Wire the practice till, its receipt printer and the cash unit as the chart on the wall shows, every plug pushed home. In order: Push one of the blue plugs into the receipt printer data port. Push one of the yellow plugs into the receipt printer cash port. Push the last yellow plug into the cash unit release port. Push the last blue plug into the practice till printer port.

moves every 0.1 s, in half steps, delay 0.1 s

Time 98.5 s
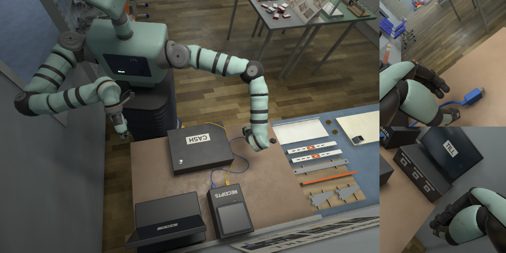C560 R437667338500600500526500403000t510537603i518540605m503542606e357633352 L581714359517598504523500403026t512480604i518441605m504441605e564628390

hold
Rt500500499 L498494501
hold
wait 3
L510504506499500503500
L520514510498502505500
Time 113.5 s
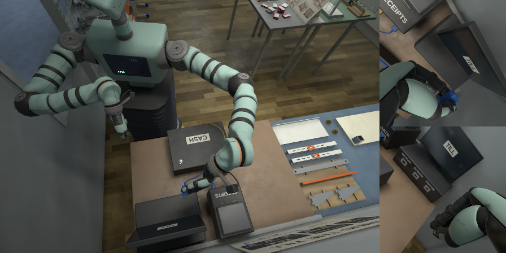C560 R437667338500600500526500403000t510535602i518540605m503542606e357633352 L502637277412524459477403492007t513470604i517450604m504450605e547619365

L539450503500482500500
L539450503500482500500
L539448503499480498500
L537448502499480498500
L537450502500482500500
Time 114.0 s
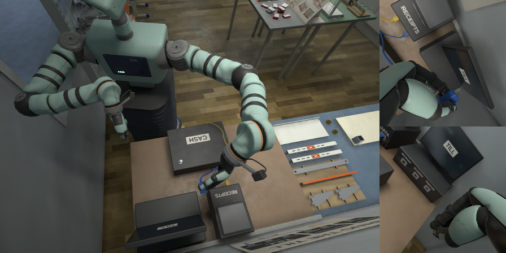C560 R437667338500600500526500403000t510535602i518540605m503542606e357633352 L514623276421525444478403488007t513470604i517450604m504451605e549613369

L529458501500484500500
L522468500500488500500
L512480503500494500500
hold
hold
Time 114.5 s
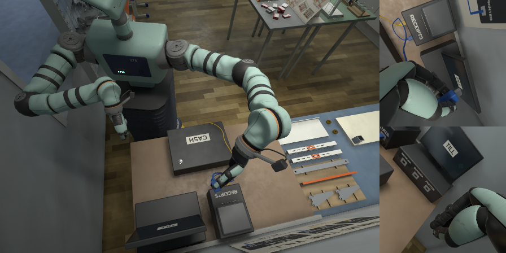C560 R437667338500600500526500403000t510535602i518540605m503542606e357633352 L519618276425525438479403486007t513470604i517450604m504451605e549610370

hold
hold
Lt501486495i500508497
hold
hold
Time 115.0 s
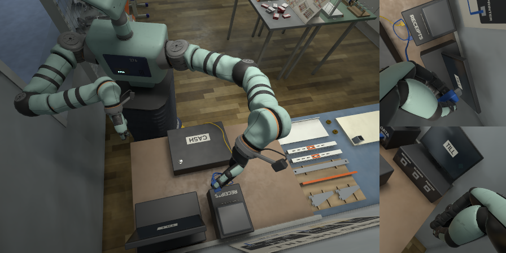C560 R437667338500600500526500403000t510535602i518540605m503542606e357633352 L519618276425525438479403486007t513470604i518450604m504451605e549610370

hold
L493498503
L479510508498500501500
L465526510
L451538513496502502500
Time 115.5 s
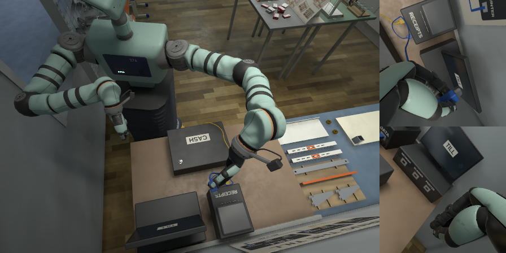C560 R437667338500600500526500403000t510535602i518540605m503542606e357633352 L513623277425523438480403488007t513470604i518450604m504451605e551612371

L439546516497504504500
L434552519497504504500
L430556520495502504500
L429556519495502504500
L429556519495504504500
